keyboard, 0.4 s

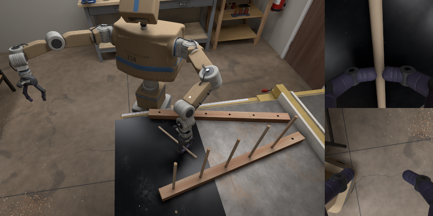R -746 842 827, 7 96 -28, -100 9 4, 65, tips 0 -41 146, 0 41 147. L 107 986 564, 6 100 -6, 73 0 69, 4, tips 0 12 128, 0 -9 129. Base. Camera 987, -1 75 66, 100 2 0

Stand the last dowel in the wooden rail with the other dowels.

L> d1 r3 s1 x4
